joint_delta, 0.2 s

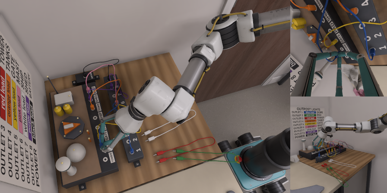R joints 52 33 -61 85 33 -66 -70, 784 -210 94, 57 2 -82, -39 89 -25, 3, tips 0 -10 199, 2 1 197, -8 8 200. Torso joints 423. Base. Camera 756 39 802, -20 -47 -86, -95 32 5

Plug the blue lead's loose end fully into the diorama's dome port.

R514492504478540488479502t500513495i489494495m518486491 B500500500
